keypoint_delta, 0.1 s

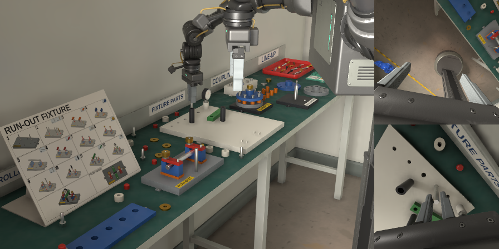R 19 706 2085, 0 100 0, -39 0 92, 18. L 110 339 1150, 0 100 0, 2 0 100, 110. Base. Camera 781, 0 37 93, 100 0 0

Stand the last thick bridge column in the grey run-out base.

R500500500493500517507500484 L500500500 B500500500
